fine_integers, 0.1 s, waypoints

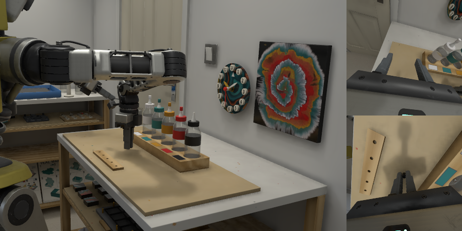R 408 -188 46, 0 1 -100, 100 10 0, 10. L 589 40 172, 70 -43 -57, -52 -85 1, 61. Base. Camera -697 -956 448, 86 46 -21, 48 -88 3
40771,-18760,4578,-21064,-23250,-45,1004,58924,4010,17247,24798,-6986,12944,6070,0,0,0

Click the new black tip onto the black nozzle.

41105,-23099,9147,-21024,-23322,-40,4,58867,4036,17315,24783,-7022,12942,6070,-1,0,13
